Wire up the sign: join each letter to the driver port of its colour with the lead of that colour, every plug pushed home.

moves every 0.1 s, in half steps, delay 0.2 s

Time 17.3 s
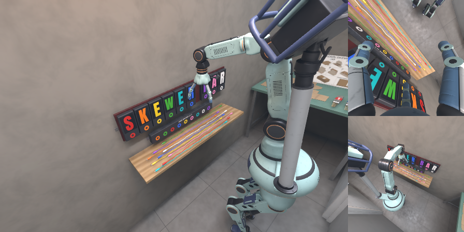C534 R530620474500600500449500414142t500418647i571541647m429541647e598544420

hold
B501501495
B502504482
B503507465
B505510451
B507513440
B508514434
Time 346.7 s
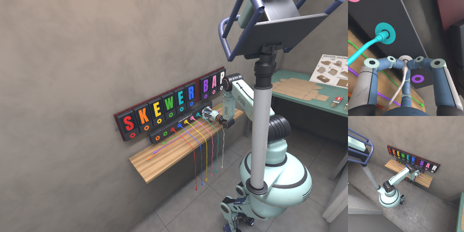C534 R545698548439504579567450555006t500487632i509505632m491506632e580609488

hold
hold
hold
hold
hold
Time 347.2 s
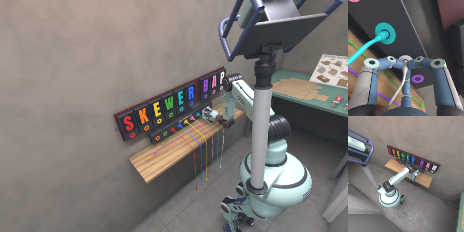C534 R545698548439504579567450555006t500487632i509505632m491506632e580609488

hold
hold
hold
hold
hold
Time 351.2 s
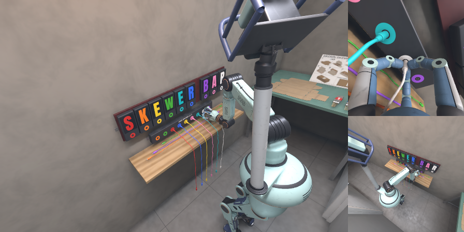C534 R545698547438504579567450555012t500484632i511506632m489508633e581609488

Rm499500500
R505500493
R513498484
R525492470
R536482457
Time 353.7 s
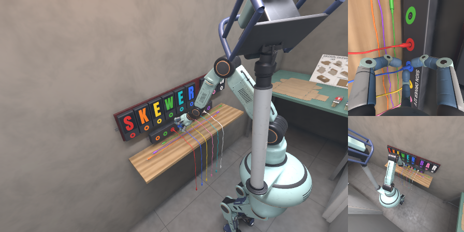C534 R487690490447578533489455589022t500481633i517510633m484509632e556566442

R415514427489482472500
R415512425489484472500
R417512429490482474500
R418514432490482476500
R422514430490480474500
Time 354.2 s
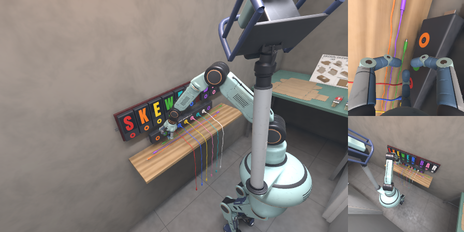C534 R464693470467593516463472588022t500481633i517510633m484509632e542574436

R430516432492478474500
R436516433494478477500
R442516436493478481500
R447516440495478483500
R452514449496480487500
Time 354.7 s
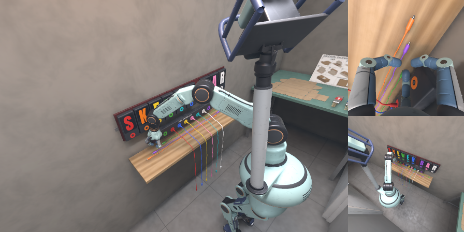C534 R444698451489599505442490581022t500481633i517510633m484509632e525592429

R464510463497486491500
R478506476499492496500
R490502488498496500500
hold
hold
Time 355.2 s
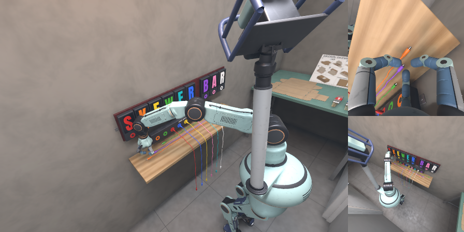C534 R434701438500600501429500571022t500481633i517510633m484509632e515612423

R500500500500494500500
R500500500500488500500
R500500500500480500500
R500500498500472500500
R502500498500466500500
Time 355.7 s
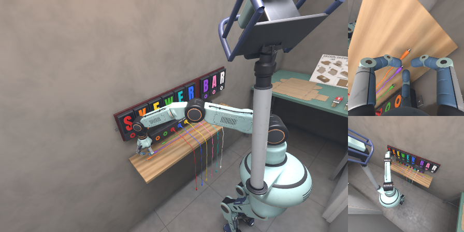C534 R433701438500600500427500568022t500481633i517510633m484509632e515612422

R502500498500464500500
R500500498500464500500
R500500498500466500500
R500500498500464500500
R500500498500464500500
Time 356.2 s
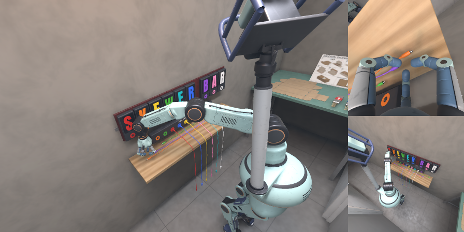C534 R434701437500600500410500544022t500481633i517510633m484509632e515612422

R502500498500464500500
R502500498500464500500
R500500500500466500500
R500500498500468500500
R500500498500476500500
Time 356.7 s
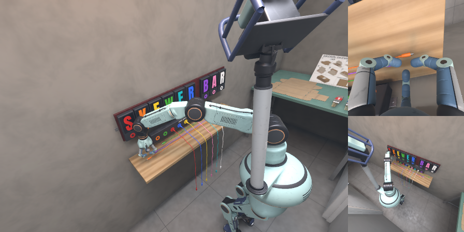C534 R434701437500600500400500508022t500481633i517510633m484509632e515611422

R500500500500486500500
R500500500500494500500
hold
hold
R500512500
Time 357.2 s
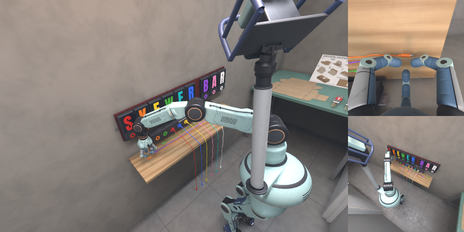C534 R434701437500600500401500489022t500481633i517510633m484509632e515611422

R500526500
R502542500
R502552500
R500548500500498500500
R500536500
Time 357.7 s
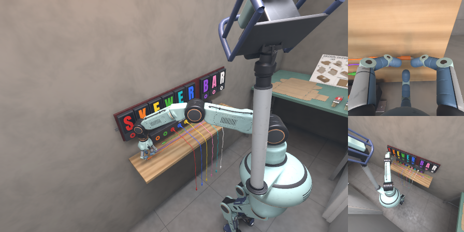C534 R434706437500600500401500489022t500481633i517510633m484509632e515614422

R500522500
R500512500
hold
hold
R500502500t500505500i496497500m504498500
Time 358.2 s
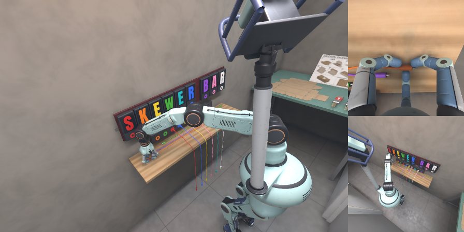C534 R434715437500600500401500488022t500481633i517510633m484509632e514619422

hold
Rt500505500i496497500m504498500
R500504500t500500499i499500499m501499499
Rt500501498i497499497m504497497
R500502500t500503497i495499496m506496496
R500494500t500503498i496499498m505496497
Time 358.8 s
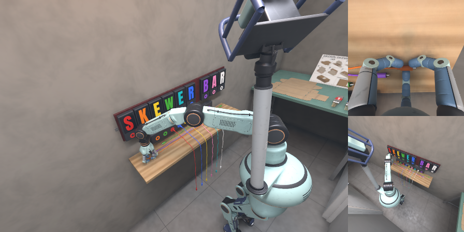C534 R434715437500600500401500488015t500485633i514507633m486509633e514619422

R500484500
R503472496m505496497
R510468489500498500500
R522472475500492500500
R535484459500488498500
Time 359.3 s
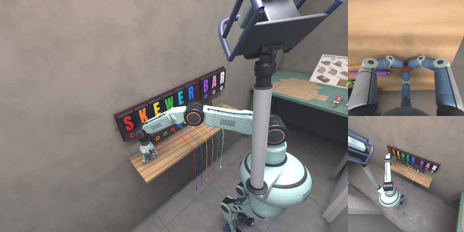C534 R434713437500600500401500488014t500485631i512506631m486508632e514617422

R545494447500486498500
R553498436500482500500
R561500429500480500500
R560502431500480500500
R552510446500484498500
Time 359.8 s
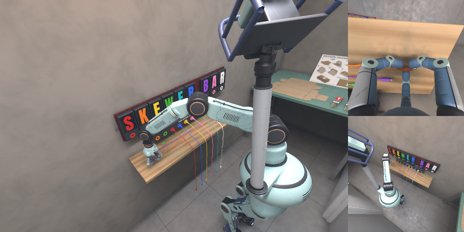C534 R444708424500600500403500476014t500485631i512506631m486508632e519599418

R540518464498488498500
R525526484
R511526498
R504520503i497501500m505495496
R500512502
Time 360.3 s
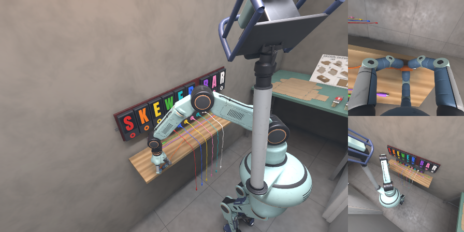C534 R457712412500600500407500464014t500485631i512506631m486508632e522591413

R500504500
hold
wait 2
Rt500501499i499500499m503498498
Rt500500499i499500500m501500500
Rt500498500i502501500m498501500
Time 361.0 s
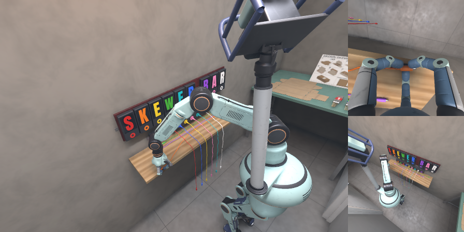C534 R457715412500600500407500464014t500485632i512507632m486508632e521592413

Rt500496500i504503500m496502500
Rt500490501i510506500m492504499
Rm493504500
Ri506504501m496503501
Rm499501501
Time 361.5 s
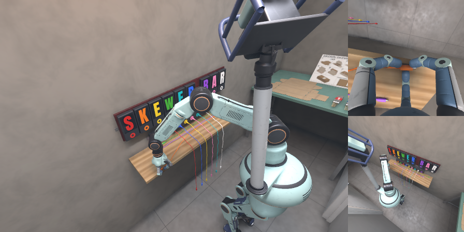C534 R457715412500600500407500464024t500480632i516509632m482510632e521592413

hold
hold
R500496500
R500490500
R502484500502498502500
R502476500505498507500
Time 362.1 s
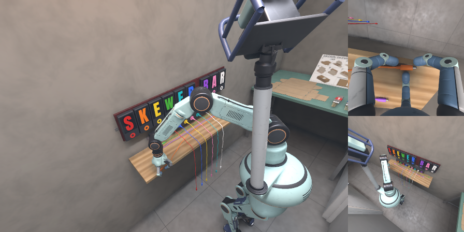C534 R457714412500600500407500464035t500474632i522513633m478513633e521592413

R504476501508498513500
R508484503509494520500
R510492504508492528500
R509496506503494531500
R511496506499494532500
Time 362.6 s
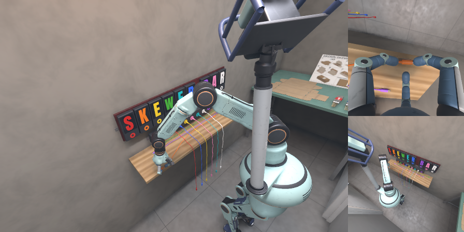C534 R458709413490599505408493461035t500474632i522513633m478513633e525585412

R511498506495494532500
R512500502487492530500
R511498506483494528500
R509498510480496525500
R509500508474496524500
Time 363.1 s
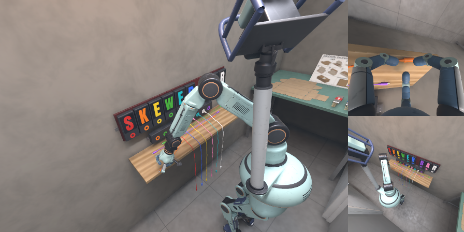C534 R460708414462592500417466457035t500474632i522513633m478513633e531577416

R512500504470498521500
R509500506470498519500
R507500507468498519500
R507500507467498517500
R507500507467496515500
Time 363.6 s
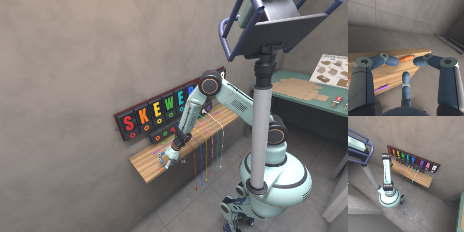C534 R462708415443580479428440466035t500474632i522513633m478513633e533578425

R505500507467496515500
R505500505467496513500
R505500505470494511500
R505500505474494508500
R503500505481496505500
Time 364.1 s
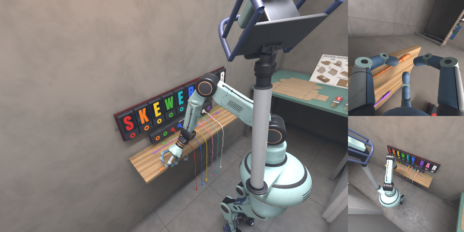C534 R463707416434560455438423486035t500474632i522513633m478513633e532586437

R502502502489498504500
R500500500496498501500
hold
R500500500
hold
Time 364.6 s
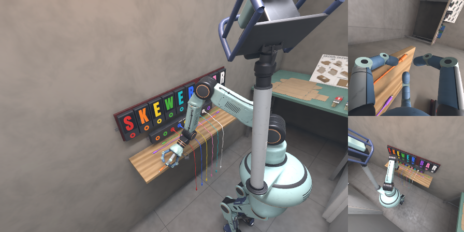C534 R464707417434550444442418496035t500474632i522513633m478513633e531592443

R496504497500502502500
R491510492500506502500
R486520486498510502500
R479528480497514504500
R477528482500512502500
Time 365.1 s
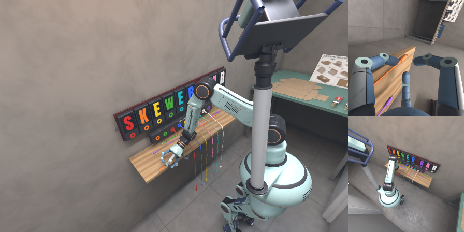C534 R463708416432549445443418497035t500474632i522513633m478513633e531593442

R480522485500508502500
R488516490
R491512494
R494506497
hold
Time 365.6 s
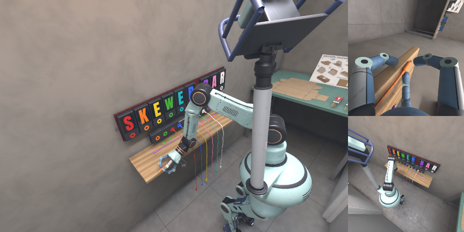C534 R458714412427547450444417503035t500474632i522513633m478513633e525600439

hold
R500500498t500506500i496497500m505497500
hold
R500500498t500505500i496497500m505497500
R502500498t500503500i495498500m505497500
Rt500502500i495498500m505497499
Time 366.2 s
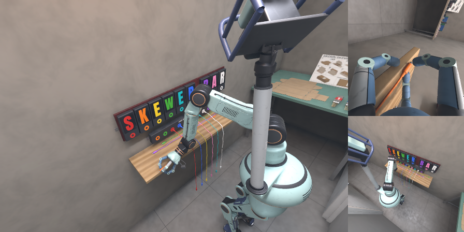C534 R457715411427547450445417503030t500477632i520512633m480512633e525601439

Rt500503500i495498500m505497499
Rt500503500i496497500m504496500
R500498500t500504500i496497500m504497500
R500496500t500504500i495497500m504497500
R500492498t500504500i495497500m504497500
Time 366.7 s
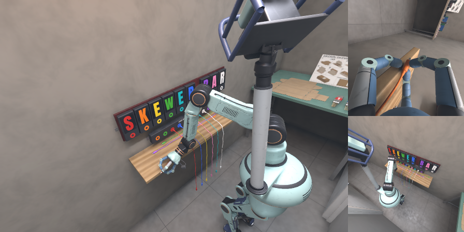C534 R458715411427547450445417503016t500483633i513508633m488508633e525601438

R500486498t500500499i499500499m501499499
R500484500t500502498i497498497m503497497
R500488500t500504497i495497495m506496495
hold
Rm505497497
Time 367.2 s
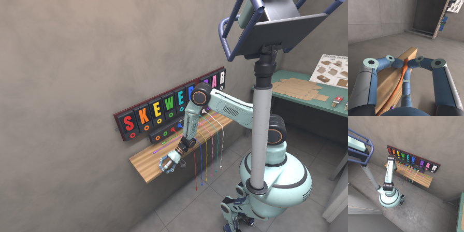C534 R458712411427547450444417503009t500485633i510506633m490506633e526598438

Rm504497497
hold
R500498500t500506496i494496495m506495495
R500490500t500512491i486492488m515490487
R495478503498502500500t500519486i478487478m522486477
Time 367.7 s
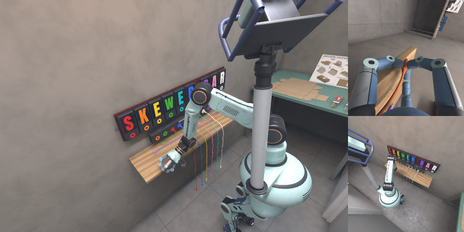C534 R458711411427547450445417503008t500486632i509505632m491506632e526598438

R488454508498504502500t500520484i476486475m524485474
R482430513497506506500
R477412518495506507500
R472404522494506509500
R470402521494508509500i476487475
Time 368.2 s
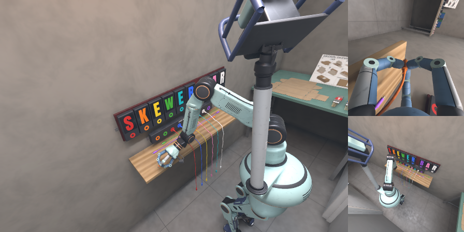C534 R455699413424544452447416507006t500487632i509504632m491506632e529590437

R470402521494508509500
R470402521494508511500
R470400523494506511500
R470400523494506511500
R470400523494506513500
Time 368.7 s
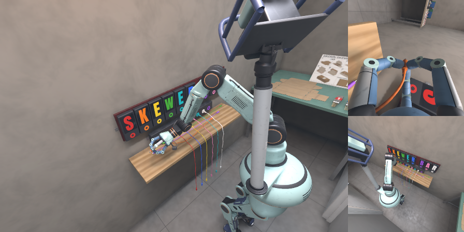C534 R446671419417534456455412515006t500487632i509505632m491506632e539575434

R470400523494506513500
R470402523494506513500
R470400521494506513500
R472400520494506513500
R481402517491508515500
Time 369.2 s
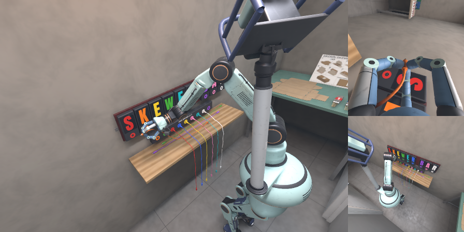C534 R438643426412522459467408522006t500487632i509505632m491506632e548566431

R487400514489510514500
R494396509488514512500m524484473
R501396506486516514500
R503396505486514514500
R503396507486514514500
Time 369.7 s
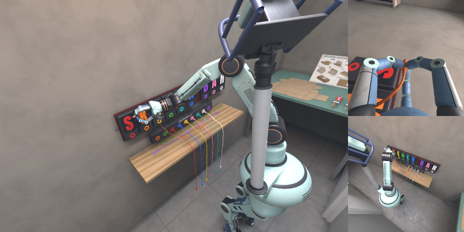C534 R434614430406507466481408534006t500487632i509504632m491506632e557558427

R503396507485512516500
R503396507483512517500
R501398506483512517500
R501396504483510517500
R503398505483508517500
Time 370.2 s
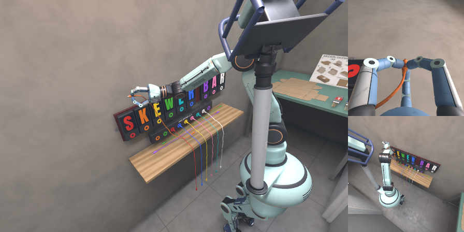C534 R434585432403489478499413549006t500487632i509504632m491506632e568551421

R503404507483508517500
R501422504486506514500
R499436504488504512500
R499450504490502509500
R500458502492502509500t500520483i476487476m523483473
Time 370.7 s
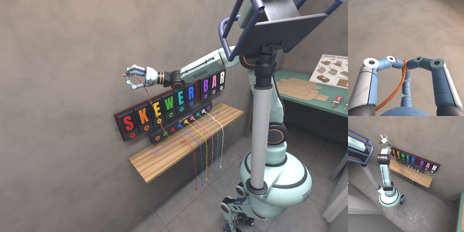C534 R435561433404474487513421560006t500487632i509504632m491506632e574548418

R502462502492502509500
R502462502493502507500
R502460502491500507500
R502460502491500507500
R500462502493502507500
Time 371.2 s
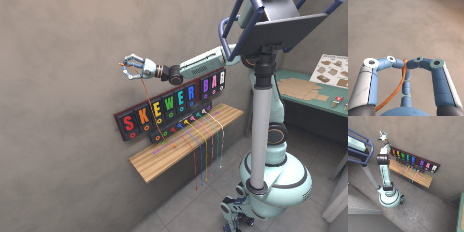C534 R435549434406466491520427566006t500487632i508505632m491505632e575547417

R500466502495502507500
R500474502495500505500
R500484502495500503500
R500492500
R500498498500500502500
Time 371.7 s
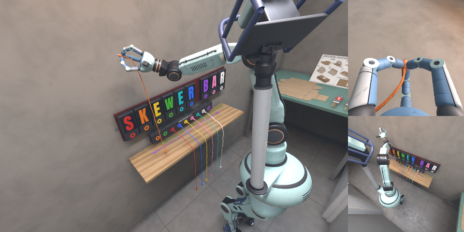C534 R435539435409460494525434571006t500487632i508505632m491505632e576547417

hold
hold
hold
hold
Rt500520482i477487477
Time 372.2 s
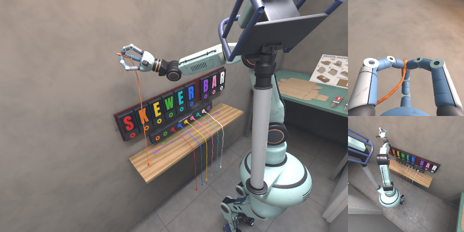C534 R435538435409459495526434571006t500486632i508505632m490505632e575547417

R502500500
R507500497
R513498492502502498500
R525498482503502496500
R537498476505502497500
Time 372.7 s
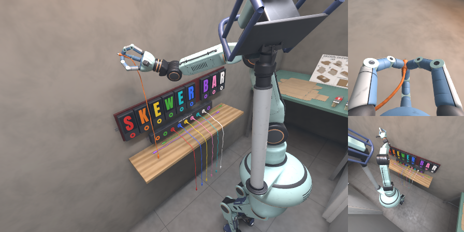C534 R436538434409459495526434571006t500487632i508505632m490505632e576547416

R545496471505502497500
R545496471505502497500
R546496469505504497500
R546498469507504497500
R546496469507502497500i478486477m525485472
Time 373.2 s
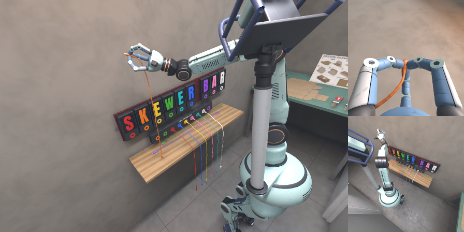C534 R447537427408462496526431567006t500487632i508505632m490505632e587544413

R545496471
R545498471504500499500
R546498469506500499500
R546496469506500499500
R543496471506500499500
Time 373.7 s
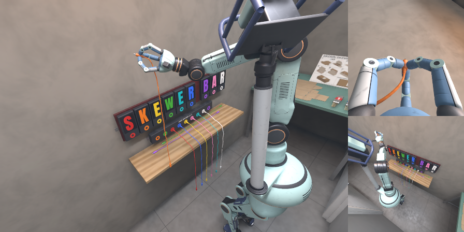C534 R459537419407463495526427563006t500487632i508505632m491505632e601542411

R543498471506500499500
R543502473504500499500
R537522482501502494500
R530544493494506489500
R520572503488510484500
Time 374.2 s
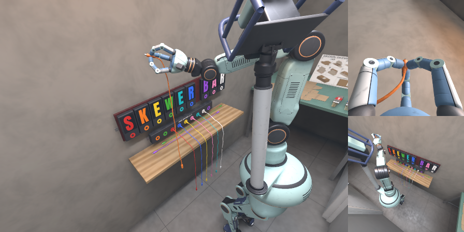C534 R472537411407465494525424560006t500487632i508505632m491505632e615543410

R512590514485514481500
R509602520482516477500
R507604519482518475500
R507604519484518473500
R509606522485518471500
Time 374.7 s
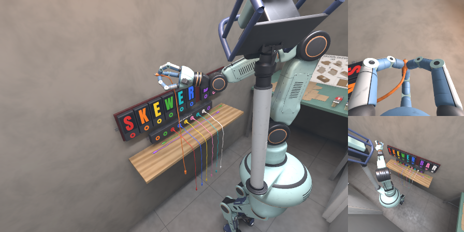C534 R476560414402482509520428567006t500487632i508505632m491505632e620543411

R509604522485518471500
R507602519487518471500
R507598519489516470500
R505592519489516472500
R504568515489514478500
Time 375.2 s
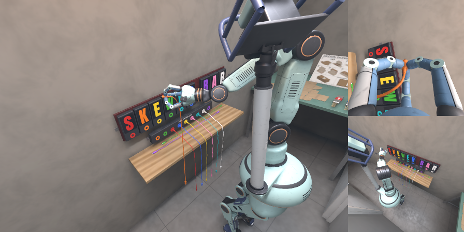C534 R478587420403507525514433573006t500487632i508505632m491505632e616543412

R503546509494508485500
R503522505497504491500
R502508502
hold
hold
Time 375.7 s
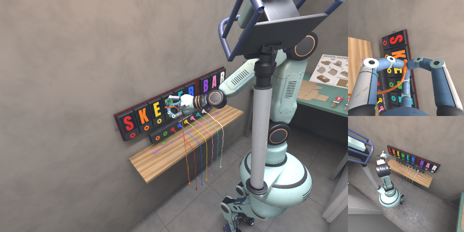C534 R479604423409525533510436577006t500487632i508505632m491505632e610542412

hold
hold
hold
R497514506498504500500
R492532513498508498500t499523478i474485471m527483466
